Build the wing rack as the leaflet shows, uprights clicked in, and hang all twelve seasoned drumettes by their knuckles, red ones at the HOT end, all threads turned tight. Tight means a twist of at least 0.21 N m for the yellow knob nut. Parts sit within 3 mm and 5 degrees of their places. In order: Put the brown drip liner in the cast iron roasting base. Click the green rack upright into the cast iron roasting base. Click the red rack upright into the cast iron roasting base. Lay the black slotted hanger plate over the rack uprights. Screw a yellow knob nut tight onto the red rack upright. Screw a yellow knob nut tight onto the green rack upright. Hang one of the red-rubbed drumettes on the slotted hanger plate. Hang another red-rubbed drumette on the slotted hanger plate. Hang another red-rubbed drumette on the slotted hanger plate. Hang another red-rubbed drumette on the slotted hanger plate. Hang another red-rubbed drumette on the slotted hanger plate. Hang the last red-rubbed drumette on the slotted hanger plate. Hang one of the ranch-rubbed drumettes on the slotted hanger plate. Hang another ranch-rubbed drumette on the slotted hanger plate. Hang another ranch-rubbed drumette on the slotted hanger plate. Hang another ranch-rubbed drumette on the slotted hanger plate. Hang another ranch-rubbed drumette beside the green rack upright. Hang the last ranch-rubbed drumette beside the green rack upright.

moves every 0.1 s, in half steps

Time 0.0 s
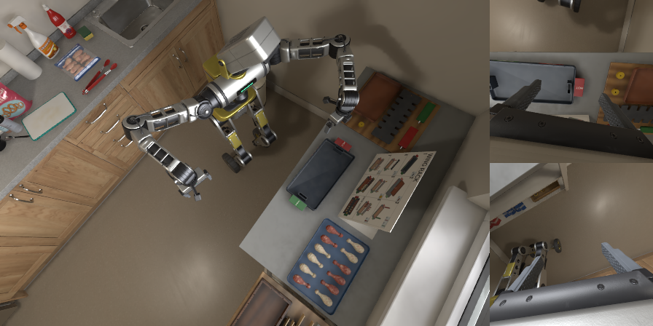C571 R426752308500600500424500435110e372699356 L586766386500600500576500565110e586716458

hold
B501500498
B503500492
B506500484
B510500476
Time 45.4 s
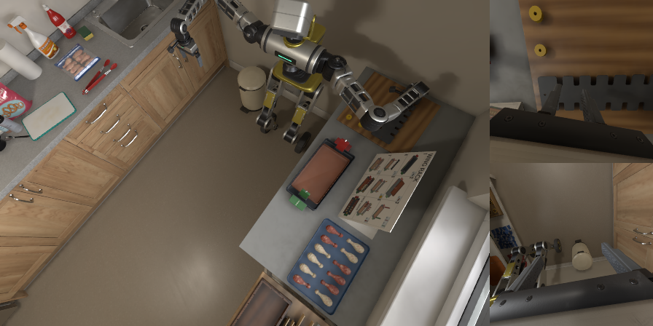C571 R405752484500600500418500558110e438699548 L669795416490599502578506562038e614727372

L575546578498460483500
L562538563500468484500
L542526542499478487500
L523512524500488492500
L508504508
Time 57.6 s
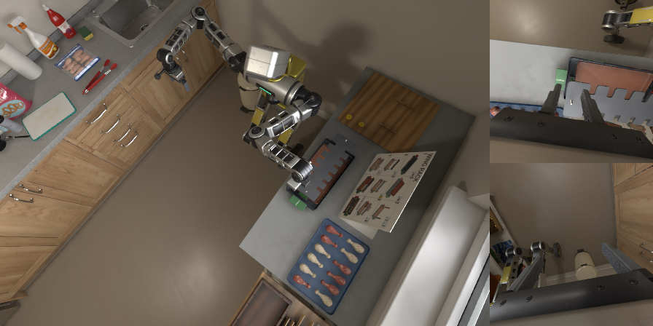C571 R382774462500600500422500563110e420721524 L536771314502600499568499573038e494748364

R500526500e500526500 Le502502500
R500520500e500520500 L500502500e502502500
R500514500e500514500
hold
hold
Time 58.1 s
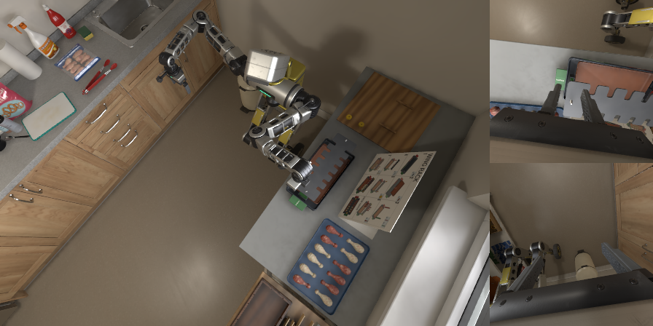C571 R382778462500600500422500563110e420726524 L536771314502600499568499573038e494748364

hold
hold
L514502509498494500508e499490504
L534502522498488498500e496484509
L561502540497478495500e499488504
L584502554495468495500e503496495
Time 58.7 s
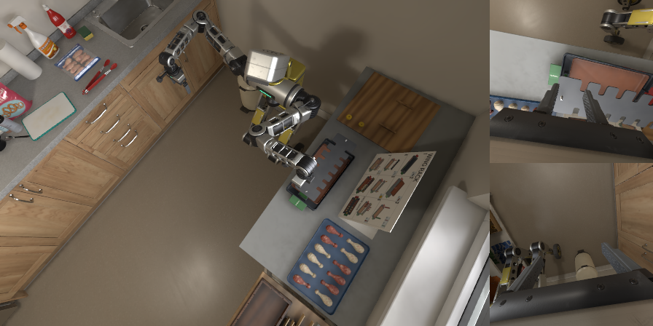C571 R382778462500600500422500563110e420726524 L543771319503600498561499579046e494746365

L598504565493462494500
L605502571493458494500
L604502575495454495500
L602500576495454497500
L598500582494452499500
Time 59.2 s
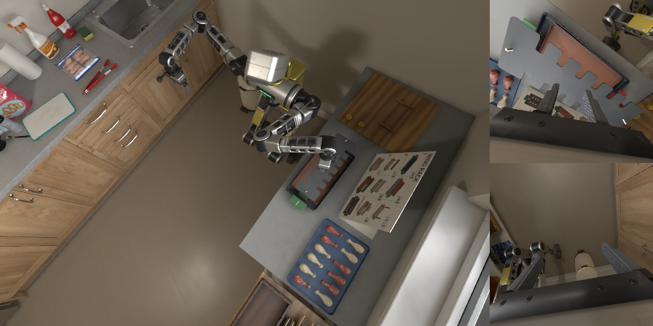C571 R382778462500600500422500563110e420726524 L570772338509599494526503596046e500744357

L598498586494448499500e559446458
L592496591496442501500e566432462
L583494597499438506500
L578496602500432508500
L571500604502428509500
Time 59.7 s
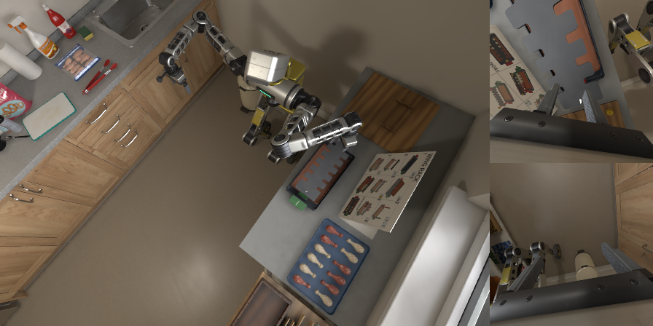C571 R382778462500600500422500563110e420726524 L594771363507600495471507596046e522730344

L563510604502426509500
L557520603502424509500
L550532597505424507500
L542542594505424507500
L537552590503422505500
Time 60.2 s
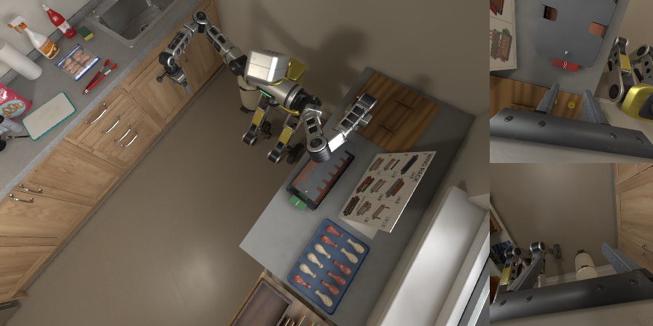C571 R382778462500600500422500563110e420726524 L608778390500600500416500554046e558725338

L531560591502422500500
L527570588502424498500
L523574587502424498500
L520576584500426498500
L517574578500432498500
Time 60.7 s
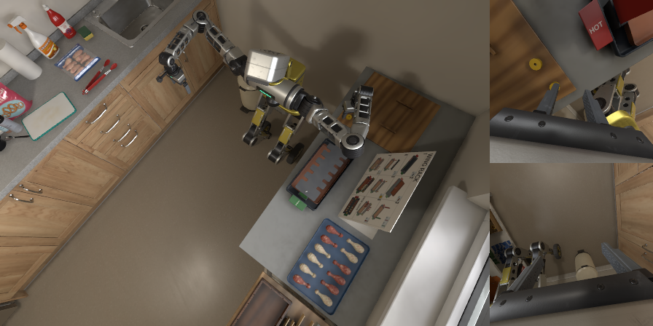C571 R382778462500600500422500563110e420726524 L614796414498600500401499486046e593734345

L513556558501450496500
L508536537501468496500
L504516517500484498500
hold
hold
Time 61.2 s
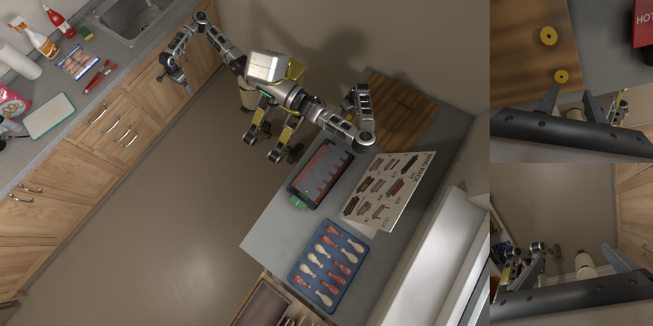C571 R382778462500600500422500563110e420726524 L616805423500600500408500460046e605741352

hold
hold
L515508499
L529518498
L533534499
L527546500
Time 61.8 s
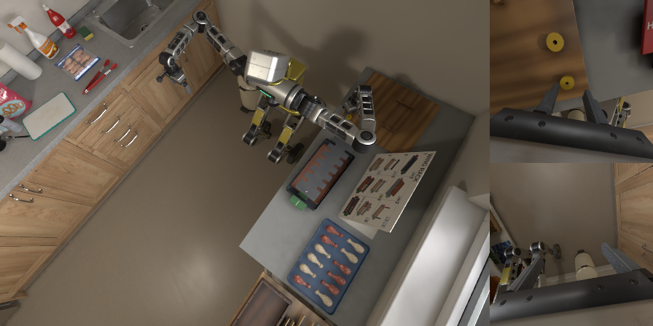C571 R382778462500600500422500563110e420726524 L621809423499600500408500460046e606742353

L516544500498500498500
L506532499
L500516500
hold
hold
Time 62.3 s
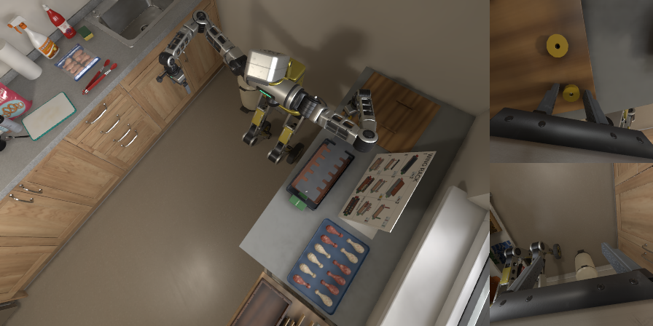C571 R382778462500600500422500563110e420726524 L623816423500600500408500460046e608744354

L500498500500500500472
hold
L500500500
hold
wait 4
L502500502
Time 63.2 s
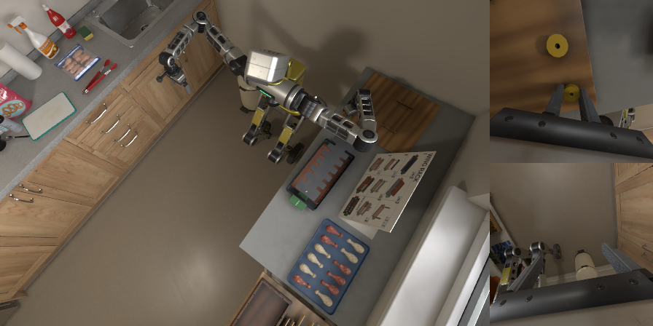C571 R382778462500600500422500563110e420726524 L623816423500600500408500460029e608744354

hold
hold
hold
L500482500
L499462496502498500500
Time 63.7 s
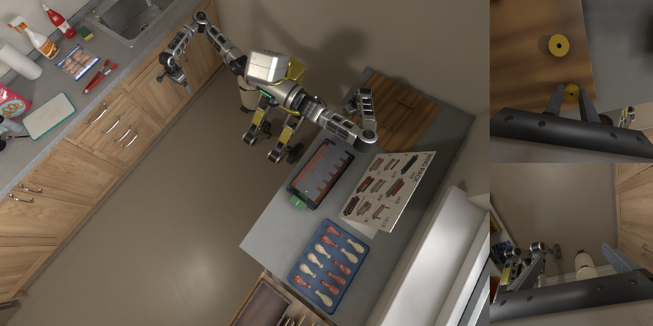C571 R382778462500600500422500563110e420726524 L623814423500600500408500460029e608744354

L494446480502486498500
L489438459503470497500
L481430430505450495500
L474426408505436495500
L469420401504432493500
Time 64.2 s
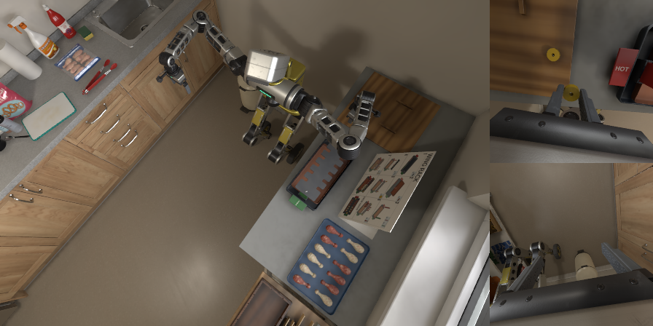C571 R382778462500600500422500563110e420726524 L618795406504600505432506427029e586731342

L465418402499436494500
L462416405495442497500
L459416409492446498500
L453426407491452504500e408518491
L449440408490458508500e406486509
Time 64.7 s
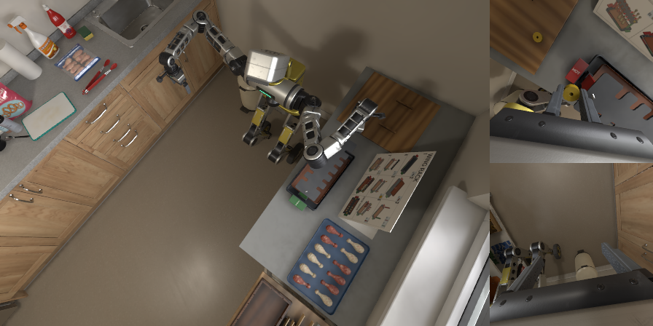C571 R382778462500600500422500563110e420726524 L607774380504600503476504403029e552734334

L459458429492468506500e422470519
L473474455495480505500e454484512
L489490477497490503500e485496505
hold
L500500498
hold
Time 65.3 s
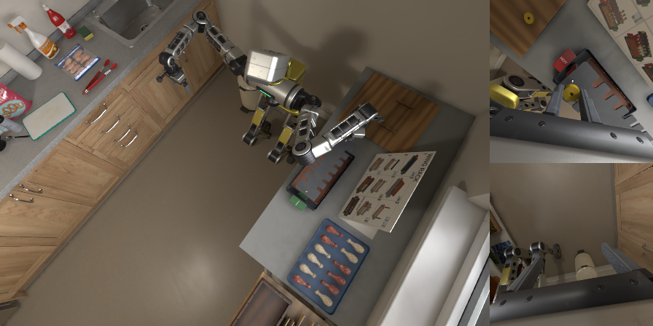C571 R382778462500600500422500563110e420726524 L602769372500600500489501401029e541731337

L500502500
L500512500
L500524498498500500500
L502530498
L500532498
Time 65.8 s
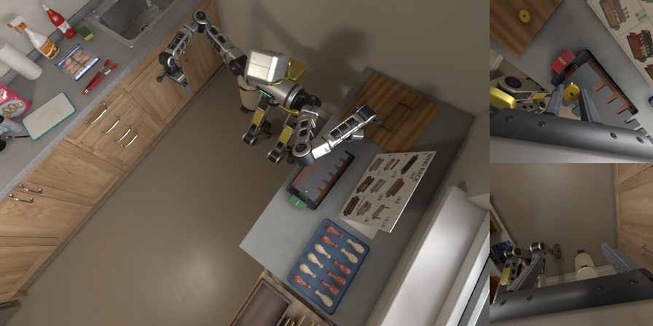C571 R382778462500600500422500563110e420726524 L602774372500600500489500401029e541733336

L500528500
L500520500
L500518500
L500518500
hold
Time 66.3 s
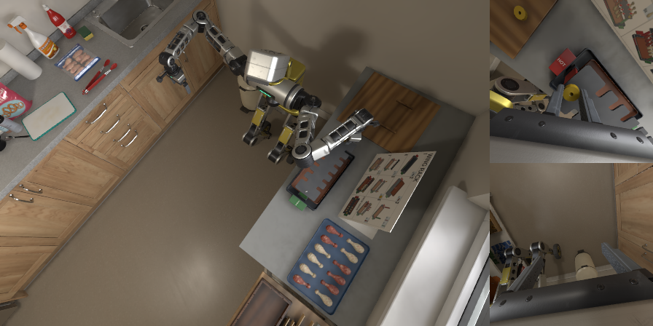C571 R382778462500600500422500563110e420726524 L602780372501600500489500401029e540736335

L500502500
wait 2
L500502500500550502500
L500502500500600502500
L500502500500618500500e484442527
L500502500500618500500
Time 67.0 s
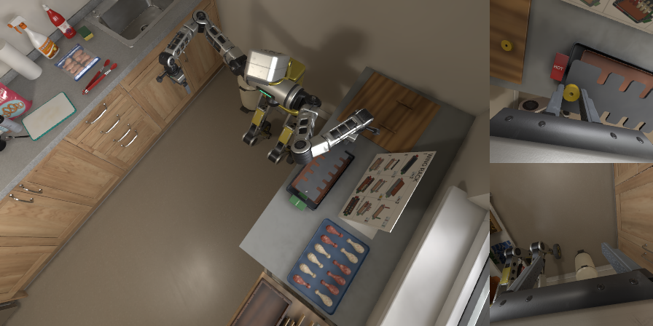C571 R382778462500600500422500563110e420726524 L602780372500600500445500417029e538728339

L500502500500618500500
L502502502500620500500e492440535
L502502502500620500500
L502502502502618500500e495440542
L502502502502618500500
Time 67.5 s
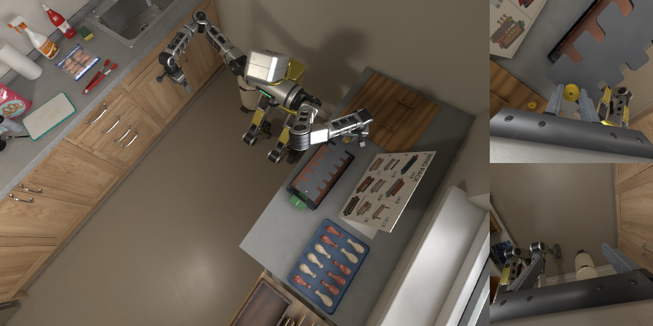C571 R382778462500600500422500563110e420726524 L602780371499600500403500524029e535712348

L502502502500618500500e501442549
L504502501500618500500
L504502501502620500500e510444558
L504502501502620498500
L504502501500618498500e516448563
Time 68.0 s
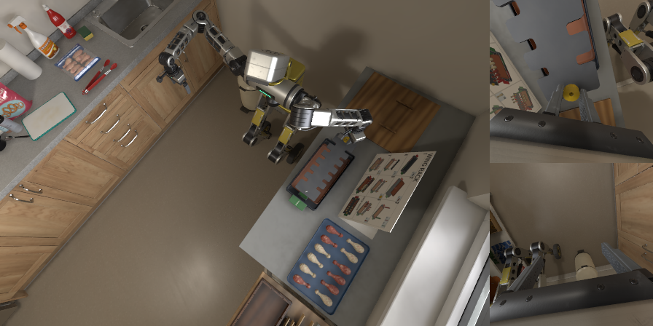C571 R382778462500600500422500563110e420726524 L601780372499600501479499598029e536697363

L504502501500618498500e514466546
L504502501500618500500e507488516
L504502499500618498500e502502500
L504502499500610498500e501502496
L504502499500570498500
